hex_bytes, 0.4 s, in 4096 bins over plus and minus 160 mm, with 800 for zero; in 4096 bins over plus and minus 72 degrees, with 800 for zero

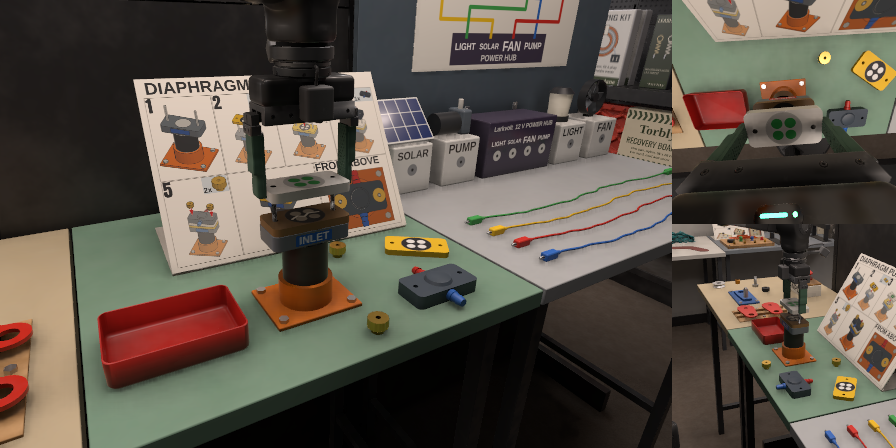R -37 168 523, 0 100 0, 87 0 50, 103. Camera 340, 0 40 92, 100 -1 0

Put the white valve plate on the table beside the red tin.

8067FE70E80080080027B
